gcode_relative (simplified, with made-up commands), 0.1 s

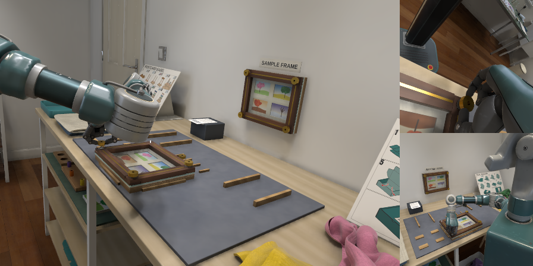R 435 -156 860, 11 13 -99, -76 65 0, 11, tips 17 28 107, 18 64 108, 6 44 66, -10 42 59, -22 41 53. Base. Camera -231 -837 1188, 86 43 -27, 47 -88 10

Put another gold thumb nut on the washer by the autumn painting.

G91 G1 X-0.1 Y0.5 Z-1.5 A0.0 B0.0 C0.0 S8.1
